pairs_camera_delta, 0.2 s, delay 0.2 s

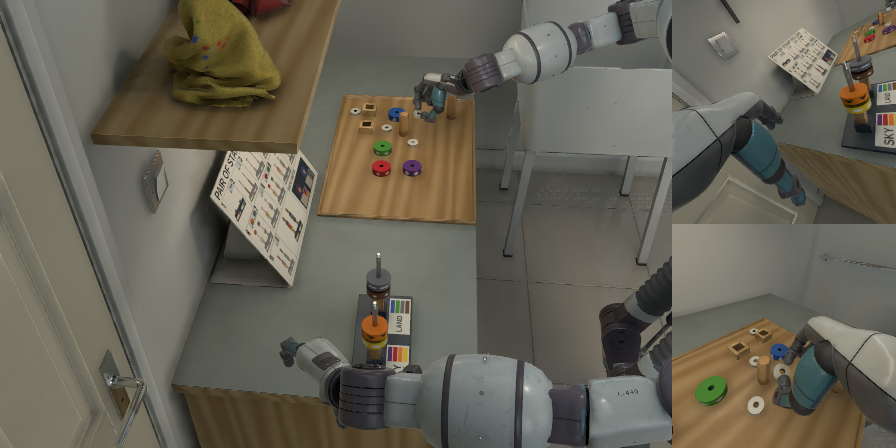R 238 -310 2048, -39 71 59, -28 -70 66, 10, tips 25 35 133, 26 77 135, 9 55 82. L -30 288 1287, -11 58 80, 58 70 -42, 119, tips 22 14 152, 30 -130 154, 6 -130 154. Base. Camera 1225, -4 -74 -67

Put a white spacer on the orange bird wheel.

R: position x=-27 y=+59 z=-105 rotation rx=-0.9 ry=-10.8 rz=-9.4 grip=-10 thumb thumb_x=+0 thumb_y=+5 thumb_z=-2 index index_x=+0 index_y=-5 index_z=-2 middle middle_x=+0 middle_y=+0 middle_z=-3 | L: position x=+0 y=+0 z=+0 middle middle_x=+0 middle_y=+0 middle_z=+0 | base forward=+0 left=+0 turn_left=+0.0
